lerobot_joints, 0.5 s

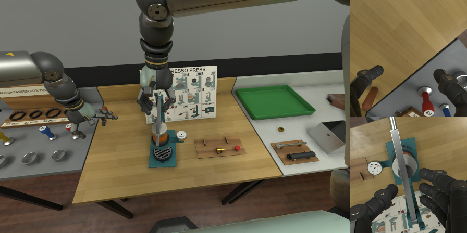R joints 132 12 -110 98 -67 42 100, 475 10 317, -6 9 -99, 19 98 8, 30, tips 0 -25 146, 23 24 147, 0 23 147, -23 24 147. L joints 120 44 -130 101 -67 15 93, 547 304 147, 3 1 -100, -64 77 -1, 74, tips 0 47 145, 23 -102 129, 0 -45 146, -23 -101 131. Torso joints 777. Base. Camera 134 -8 642, 66 -9 -74, -13 -99 0
{"right_j1.pos": 131.6, "right_j2.pos": 12.1, "right_j3.pos": -110.2, "right_j4.pos": 98.5, "right_j5.pos": -66.6, "right_j6.pos": 42.0, "right_j7.pos": 100.1, "right_grip.pos": 24, "right_thumb_x.pos": 0.0, "right_thumb_y.pos": -24.9, "right_thumb_z.pos": 145.7, "right_index_x.pos": 23.0, "right_index_y.pos": 23.9, "right_index_z.pos": 147.3, "right_middle_x.pos": 0.0, "right_middle_y.pos": 23.1, "right_middle_z.pos": 147.0, "right_ring_x.pos": -23.0, "right_ring_y.pos": 23.6, "right_ring_z.pos": 147.2, "left_j1.pos": 120.0, "left_j2.pos": 43.9, "left_j3.pos": -130.2, "left_j4.pos": 101.2, "left_j5.pos": -67.1, "left_j6.pos": 15.4, "left_j7.pos": 92.9, "left_grip.pos": 59, "left_thumb_x.pos": 0.0, "left_thumb_y.pos": 47.0, "left_thumb_z.pos": 145.1, "left_index_x.pos": 23.0, "left_index_y.pos": -102.4, "left_index_z.pos": 129.3, "left_middle_x.pos": 0.0, "left_middle_y.pos": -45.2, "left_middle_z.pos": 146.4, "left_ring_x.pos": -23.0, "left_ring_y.pos": -100.9, "left_ring_z.pos": 130.7, "t1.pos": 776.9, "forward.pos": 0.0, "left.pos": 0.0, "turn_left.pos": 0.0}

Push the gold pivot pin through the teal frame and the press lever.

{"right_j1.pos": 131.6, "right_j2.pos": 12.1, "right_j3.pos": -110.2, "right_j4.pos": 98.5, "right_j5.pos": -66.6, "right_j6.pos": 42.0, "right_j7.pos": 100.1, "right_grip.pos": 100, "right_thumb_x.pos": 0.0, "right_thumb_y.pos": -74.3, "right_thumb_z.pos": 144.9, "right_index_x.pos": 23.0, "right_index_y.pos": 95.0, "right_index_z.pos": 134.9, "right_middle_x.pos": 0.0, "right_middle_y.pos": 73.1, "right_middle_z.pos": 146.5, "right_ring_x.pos": -23.0, "right_ring_y.pos": 95.7, "right_ring_z.pos": 134.8, "left_j1.pos": 120.0, "left_j2.pos": 43.9, "left_j3.pos": -130.2, "left_j4.pos": 101.2, "left_j5.pos": -67.1, "left_j6.pos": 15.4, "left_j7.pos": 92.9, "left_grip.pos": 59, "left_thumb_x.pos": 0.0, "left_thumb_y.pos": 46.8, "left_thumb_z.pos": 144.8, "left_index_x.pos": 23.0, "left_index_y.pos": -102.8, "left_index_z.pos": 128.8, "left_middle_x.pos": 0.0, "left_middle_y.pos": -46.1, "left_middle_z.pos": 146.3, "left_ring_x.pos": -23.0, "left_ring_y.pos": -103.2, "left_ring_z.pos": 128.5, "t1.pos": 776.9, "forward.pos": 0.0, "left.pos": 0.2, "turn_left.pos": 0.0}
